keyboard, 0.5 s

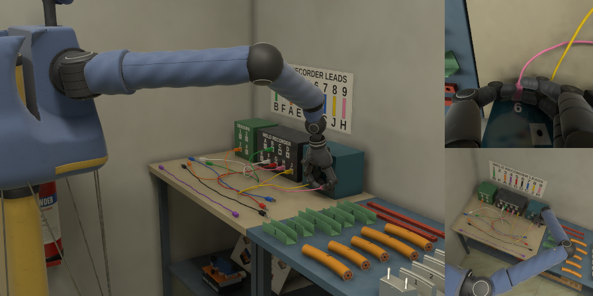R 366 698 1979, 15 97 17, -55 -6 83, 5, tips 0 -15 159, 15 11 159, -15 14 161. Base. Camera 739, 0 26 97, 100 2 0

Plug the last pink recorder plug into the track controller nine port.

> a4 s2 z21 thumb 0 -26 12 index 0 24 8 middle 0 24 8
